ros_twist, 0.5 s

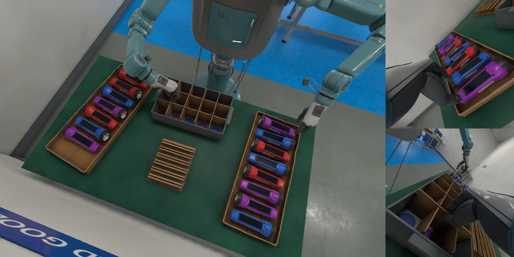R 485 -143 870, 0 19 -98, -4 98 19, 0, tips 15 39 124, 21 53 125, 4 53 125. L 434 421 884, 0 -1 -100, -100 3 0, 27, tips 15 -18 124, 15 -76 125, 6 -44 74. Base. Camera 910 66 1642, -37 -9 -93, -33 94 5

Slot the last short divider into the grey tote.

right_twist: {linear: {x: 0.000, y: 0.000, z: 0.000}, angular: {x: 0.00, y: 0.00, z: 0.00}}
right_gripper: {position: 0.011}
right_thumb: {thumb_x: -0.001, thumb_y: -0.024, thumb_z: 0.004}
right_index: {index_x: 0.001, index_y: 0.021, index_z: 0.003}
right_middle: {middle_x: 0.000, middle_y: 0.021, middle_z: 0.002}
left_twist: {linear: {x: 0.000, y: 0.000, z: 0.000}, angular: {x: 0.00, y: 0.00, z: 0.00}}
left_gripper: {position: 0.027}
left_thumb: {thumb_x: 0.000, thumb_y: 0.000, thumb_z: 0.000}
left_index: {index_x: 0.000, index_y: 0.000, index_z: 0.000}
left_middle: {middle_x: 0.000, middle_y: 0.000, middle_z: 0.000}
cmd_vel: {linear: {x: 0.000, y: 0.000}, angular: {z: 0.000}}
